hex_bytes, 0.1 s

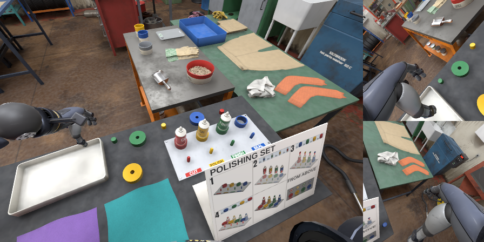R 532 239 219, 0 100 0, 53 0 85, 96, tips 15 -12 123, 21 106 124, 4 106 125, -13 107 122, -28 104 102. L -312 438 301, 1 100 1, 7 1 -100, 69, tips 15 -5 124, 24 -89 125, 6 -89 125, -10 -40 66, -21 -39 60. Base. Head -6 51. Camera 1501, 0 78 62, 100 0 0

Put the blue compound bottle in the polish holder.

8008008008008008000008008008008008008008008008008008008008008008006EF8278037EB801783487800800800800800800800800800800800800800800800800800800800800
